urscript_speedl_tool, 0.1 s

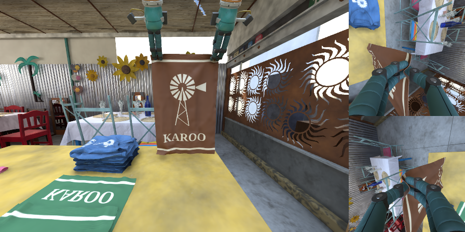R 163 -156 500, -1 74 67, 0 67 -74, 0, tips 0 -4 146, 12 5 147, -12 4 146. L -65 -159 500, 0 74 67, 1 -67 74, 0, tips 0 3 145, 12 -5 147, -12 -5 148. Base. Head 0 10. Camera 1099, 0 17 98, 100 0 0

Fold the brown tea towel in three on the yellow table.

speedl(in_tool([0.000, 0.049, 0.040, 0.00, 0.00, 0.00]), a=5) # right
rq_move(255) # right
set_thumb([0.000, 0.000, 0.000]) # right
set_index([0.000, 0.000, 0.000]) # right
set_middle([0.000, 0.000, 0.000]) # right
speedl(in_tool([-0.002, -0.046, 0.044, 0.00, 0.00, 0.00]), a=5) # left
rq_move(255) # left
set_thumb([0.000, 0.000, 0.000]) # left
set_index([0.000, 0.000, 0.000]) # left
set_middle([0.000, 0.000, 0.000]) # left
set_base([0.000, 0.000, 0.00])
set_head([0.00, 0.00])
